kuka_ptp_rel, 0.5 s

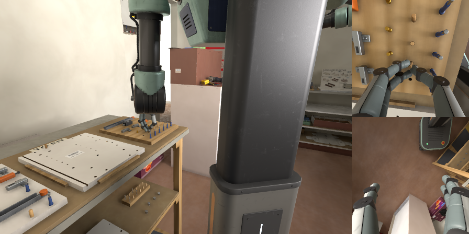R joints -16 87 130 78 -80 -50, 351 -381 279, 0 0 -100, 0 100 0, 126, tips 0 -75 146, 12 74 147, -12 74 147. L joints -2 2 99 1 -91 52, 432 254 55, 11 3 -99, -61 -79 -9, 0, tips 0 8 145, 12 -8 147, -12 -3 144. Torso joints 900. Base. Camera -498 266 393, 94 -16 -29, -17 -99 0

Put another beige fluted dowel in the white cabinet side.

R: PTP_REL {A1 1.00, A2 -1.93, A3 0.14, A4 -0.85, A5 -2.01, A6 -0.23}
L: PTP_REL {A1 -0.36, A2 10.96, A3 3.33, A4 10.90, A5 -2.71, A6 2.50}
L: GRIP(0.5)
L: SET_thumb({thumb_x 0.0, thumb_y 2.2, thumb_z 1.0})
L: SET_index({index_x 0.0, index_y -2.1, index_z 1.1})
L: SET_middle({middle_x 0.0, middle_y -0.3, middle_z 1.3})
